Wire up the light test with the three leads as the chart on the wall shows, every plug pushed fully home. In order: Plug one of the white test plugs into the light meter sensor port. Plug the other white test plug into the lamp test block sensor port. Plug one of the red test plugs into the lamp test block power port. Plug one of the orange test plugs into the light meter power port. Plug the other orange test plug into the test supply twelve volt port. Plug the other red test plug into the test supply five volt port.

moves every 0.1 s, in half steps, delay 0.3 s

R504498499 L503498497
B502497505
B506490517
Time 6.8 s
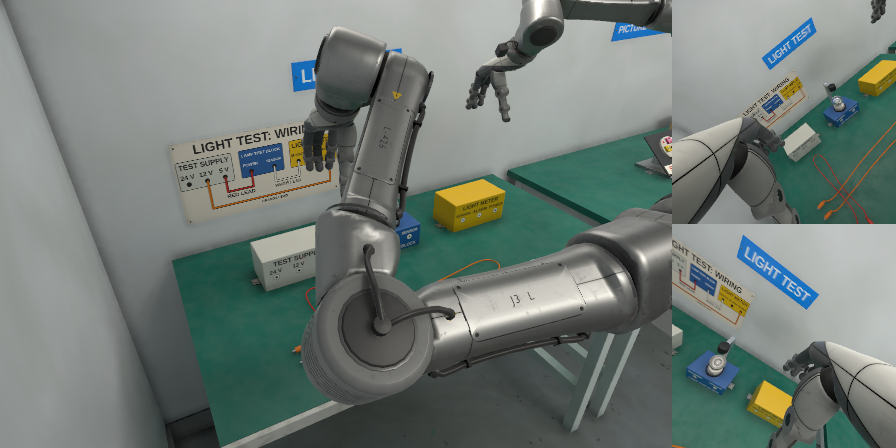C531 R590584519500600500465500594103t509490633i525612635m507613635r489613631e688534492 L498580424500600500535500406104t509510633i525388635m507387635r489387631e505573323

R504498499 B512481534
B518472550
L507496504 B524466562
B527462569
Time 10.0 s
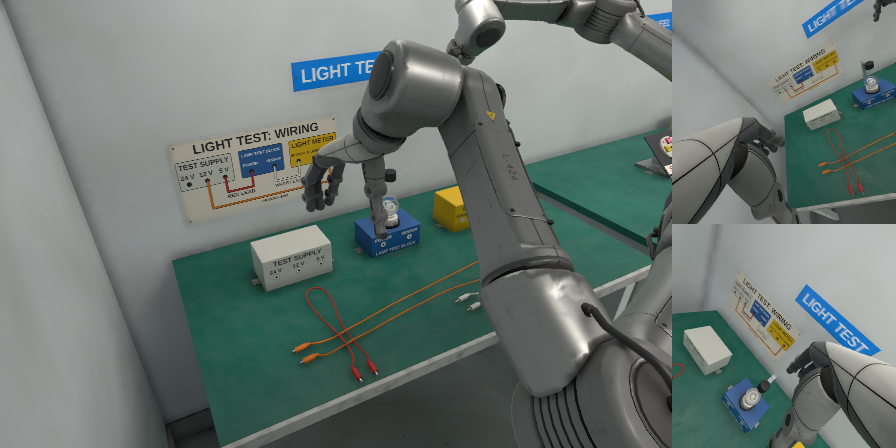C531 R553585515500600500432500573071t509492634i516611635m506547581r490543572e654534527 L504580392500600500568500427104t509510633i525388635m507387635r489387631e549573302

R539592454499506504500t502509497i500498498
R538594452499506504500t502509494i500496499
R538594452499506504500t502509492i500493496
R539594454499508504500t503509491i500490492
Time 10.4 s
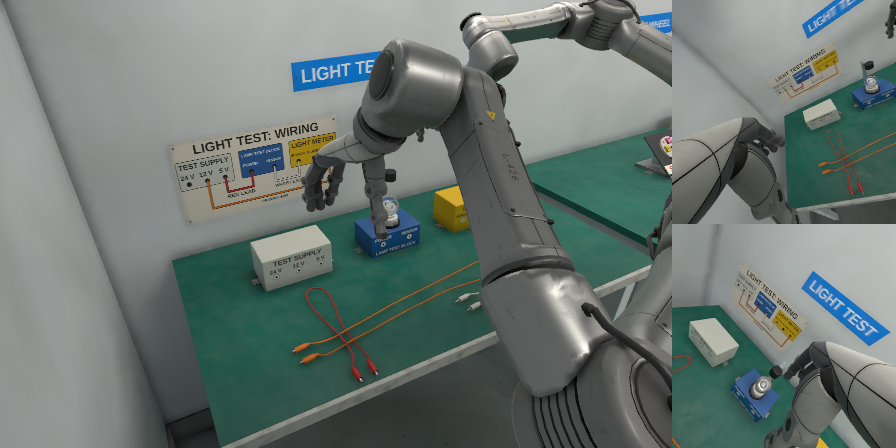C531 R559601507497600500434498575051t511505634i516598636m506547580r489544571e654538530 L504580392500600500568500427104t509510633i525388635m507387635r489387631e549573302

R539594454499508506500t502510494i500490490
R539594454501508506500t502509497i500491492
R538592452501508504500i500491496
R538592452499506504500i501491499
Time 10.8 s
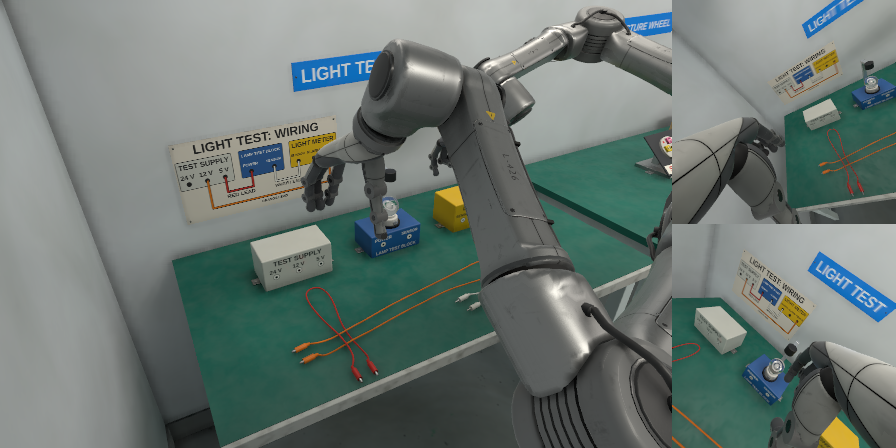C531 R566621497493600500438496579033t514518624i517587629m506547580r489544571e651545531 L504580392500600500568500427104t509510633i525388635m507387635r489387631e549573302

R539592454499506506500t500502500i501490500
R539594454501506506500t501503500i501495500
R538594452501508506500t501504500i501495500
R538594452501508504500i500496500
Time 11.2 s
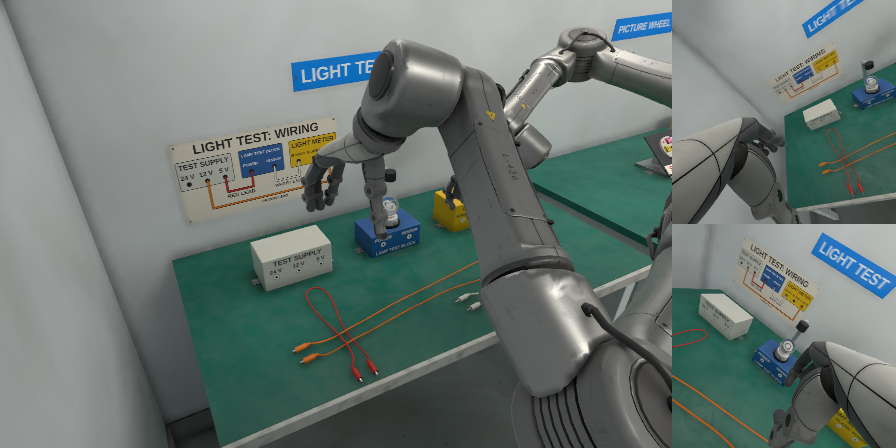C531 R574641488489599500442494582020t515525622i517576624m506547580r489544571e645556529 L504580392500600500568500427104t509510633i525388635m507387635r489387631e549573302

R539594454501506504500t501504500i500497500
R537592455501504504500t501504500
R535586457501504504500t500503499i501495498r500500499
R532576462501504504500t500501500i500499499r500499500
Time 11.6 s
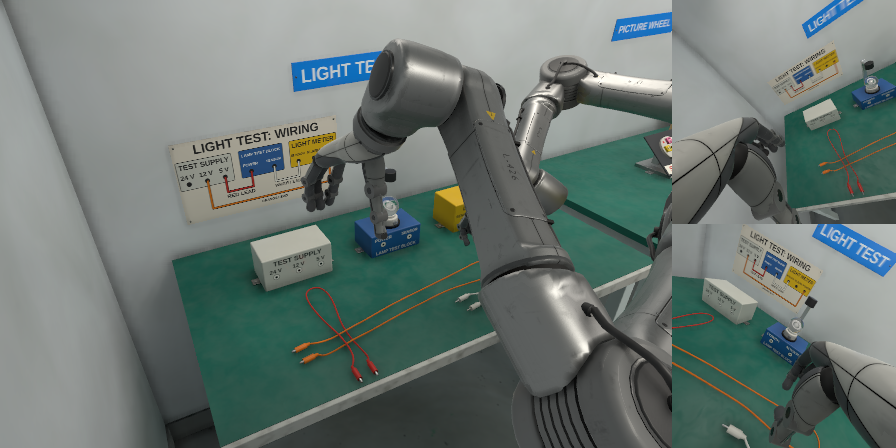C531 R581660478486599501447491584013t516529622i518570624m506547580r489544571e636571525 L504580392500600500568500427104t509510633i525388635m507387635r489387631e549573302

R526560469t500501500r500499500
R520544479500502502500
R512522489r500501500
hold
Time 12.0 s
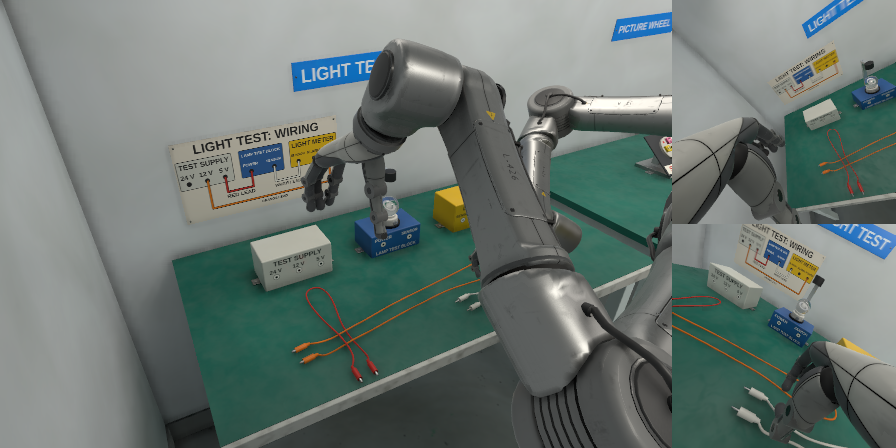C531 R587678470483599502450490586009t517532622i518567623m506547580r489543571e631587518 L504580392500600500568500427104t509510633i525388635m507387635r489387631e549573302

R502500500
hold
hold
hold
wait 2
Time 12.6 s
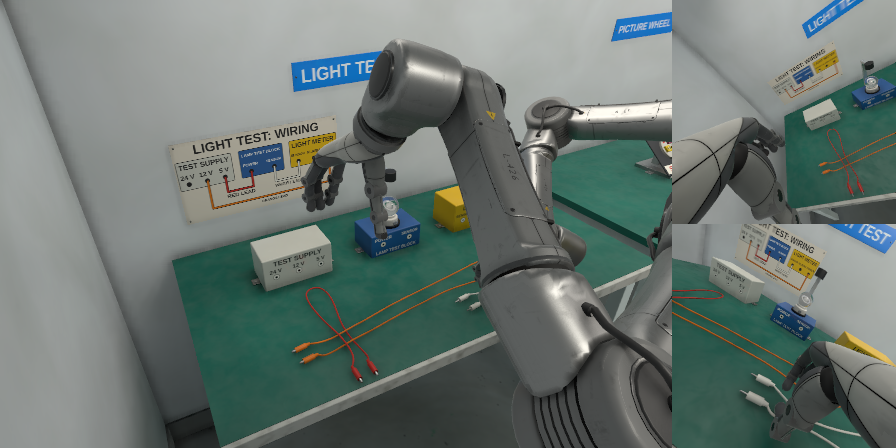C531 R588682467483598502450489586008t517533622i518568623m506547580r489544571e630593516 L504580392500600500568500427104t509510633i525388635m507387635r489387631e549573302

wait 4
R504496501
R506496501
hold
hold
hold
R487512489
R473526482498500500500
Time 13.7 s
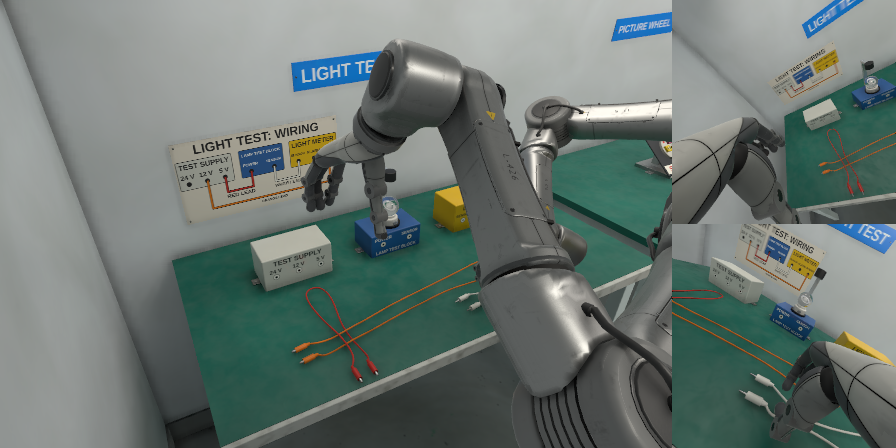C531 R589682468483598502450489586008t517533622i518568623m506547580r489544571e630593516 L504580392500600500568500427104t509510633i525388635m507387635r489387631e549573302

R471536482
R481538488
R492534494
R500524498
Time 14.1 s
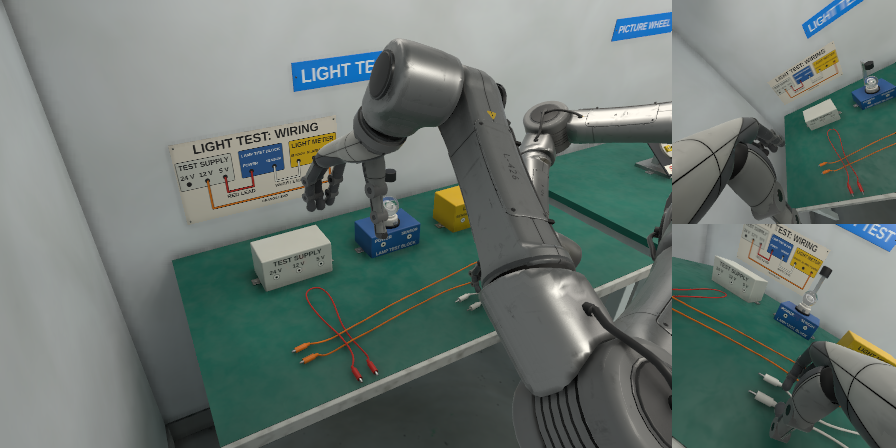C531 R585686465483598502450490586008t517533622i518568623m506547580r489544571e628595514 L504580392500600500568500427104t509510633i525388635m507387635r489387631e549573302

R504512499
hold
Rt500500501i500500501
hold
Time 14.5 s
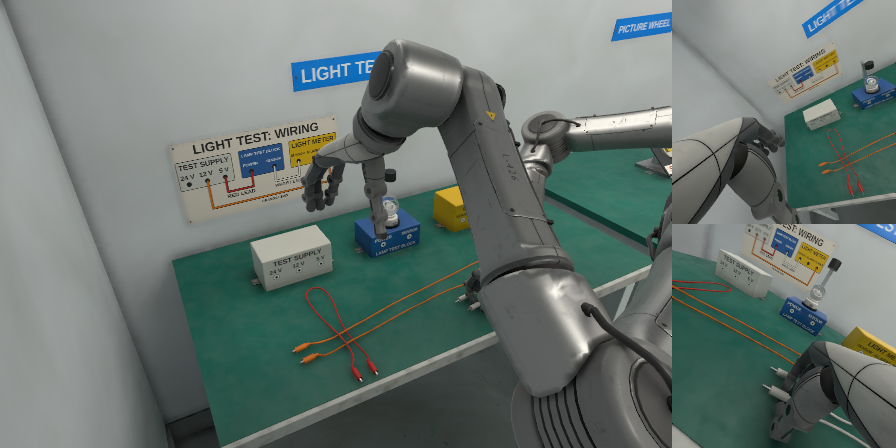C531 R583692464483598502450490586008t517533622i518568623m506547580r489544571e627600510 L504580392500600500568500427104t509510633i525388635m507387635r489387631e549573302

Rt500500501i500499500
Rt500503501i500495500
R502502500t500504501i500495500
Rt501504500i501495500
R500502502t501505500i501494500
Rt501505500i501494500
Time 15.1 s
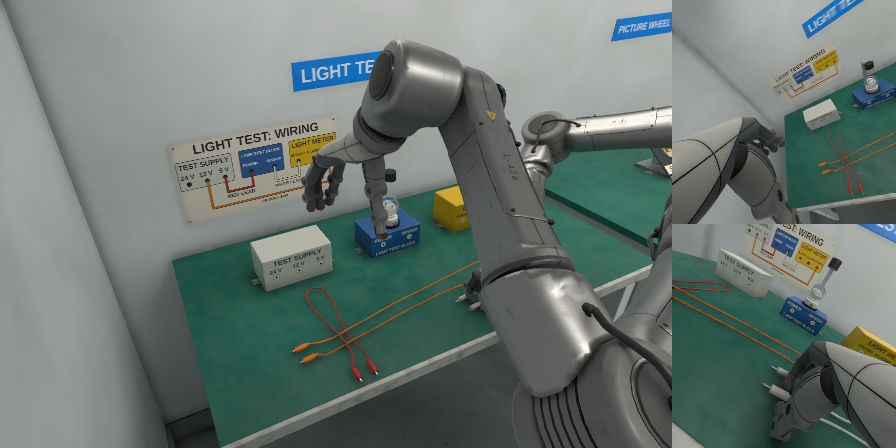C531 R583692464483598501450490586007t517534622i518567624m506547580r489544571e627600510 L504580392500600500568500427104t509510633i525388635m507387635r489387631e549573302

Rt500501500i500499499
Rt501509497i502491495m500500499r500500499
Rt502518493i503483489m500500496r500500497
Rt502525489i504477485
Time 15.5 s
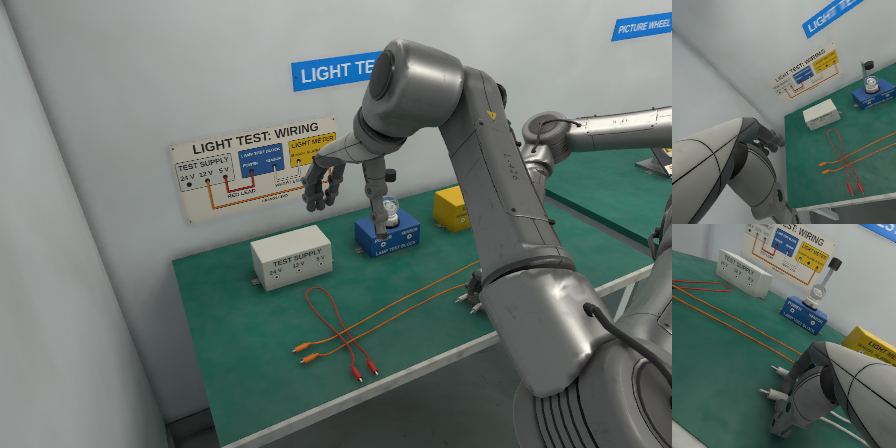C531 R583692464483598501450490586001t517537622i519562625m506547580r489544571e627600510 L504580392500600500568500427104t509510633i525388635m507387635r489387631e549573302

Rt502524489i503479486m500500497r500500497
Rt502523490i503479487m500500497r500500497
Rt503523490m500500497r500500497
Rt503523490m500500497r500500497
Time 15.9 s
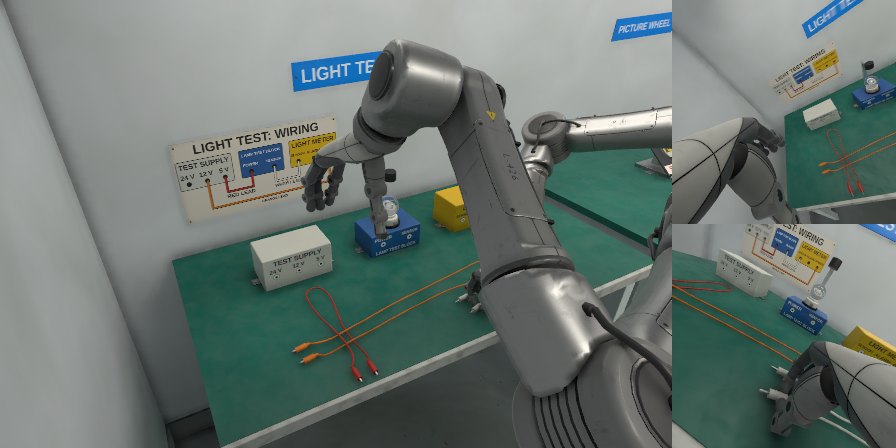C531 R583692464483598501450490586000t518538621i520560623m507547576r489544569e627600510 L504580392500600500568500427104t509510633i525388635m507387635r489387631e549573302

Rt502523490m500500497r500501497
Rt502523490m500500497r500501497
R502496500t502523490m500500497r500501497
R502476501500502500500t502523490m500501497e504494507
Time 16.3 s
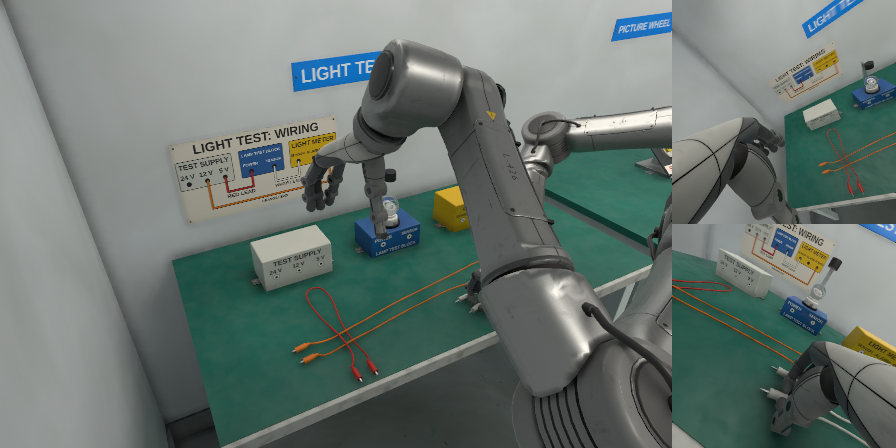C531 R583692464483598501450490586000t518539621i520560623m507547573r490544565e627600510 L504580392500600500568500427104t509510633i525388635m507387635r489387631e549573302

R506452507500506500500t502523490r499501498e503478514
R512446526498518499500t502523490
R518454543495530497500t502522490r500501499e509464522
R522470552495538497500t502522490i504478486e509464522
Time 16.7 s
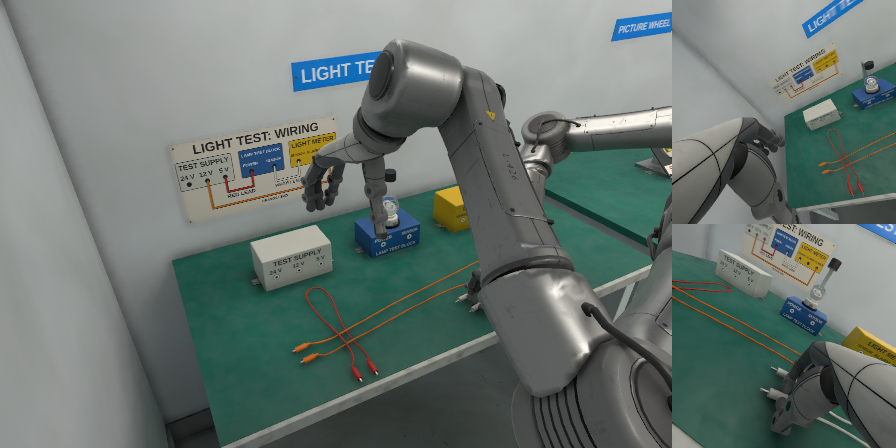C531 R583691464483598502451490586000t518539621i520560623m507548569r489545561e628600511 L504580392500600500568500427104t509510633i525388635m507387635r489387631e549573302

R523482554495540497500t502522490e516480523
R523490554493540497500t502523490e524500525
R522494552493540497500t502523490
R522498548494540499500t502523490
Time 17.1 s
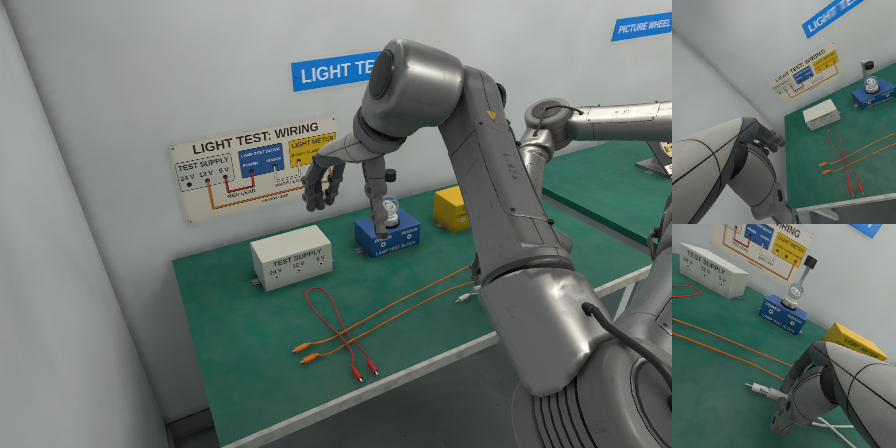C531 R586682472484599502467493594000t518539621i520560623m507548568r489546560e630593516 L504580392500600500568500427104t509510633i525388635m507387635r489387631e549573302

R521498546496540499500t502523490
R519498545496540499500t502523489e523506519
R521500544494540499500t502523489e516490517
R519500545494540501500t502523489e516492515
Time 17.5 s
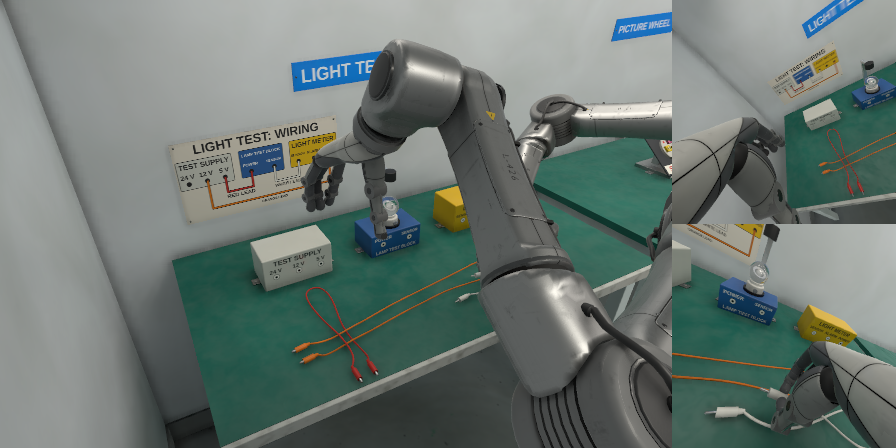C531 R590681482486599501496498600000t518539621i520560623m507548568r489546560e636593522 L504580392500600500568500427104t509510633i525388635m507387635r489387631e549573302

R518500543494538501500t502522490e523500519
R520500543494538501500t502522490
R521500544494540501500t502522490
R521500544494540501500t502523490
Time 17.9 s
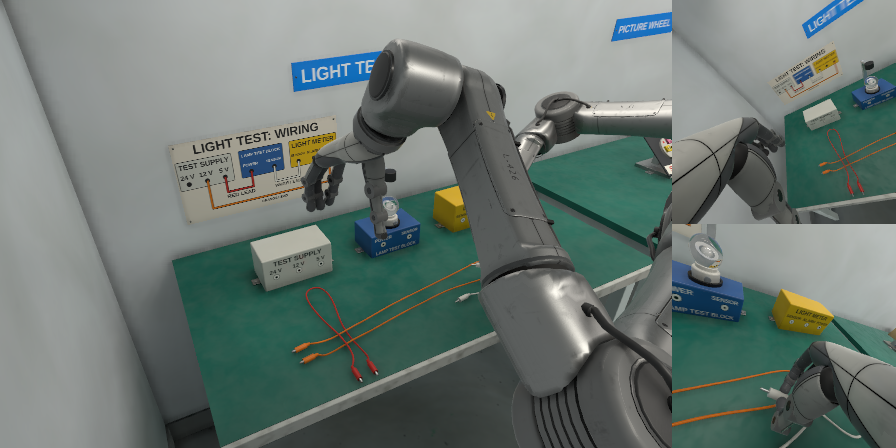C531 R594681492486599501524502597000t518539621i520560623m507548568r489546560e640593526 L504580392500600500568500427104t509510633i525388635m507387635r489387631e549573302

R520500543495538503500t502523490
R521498544495538503500t502523490
R521500546495540503500t502523490
R522500548495540505500t502523489
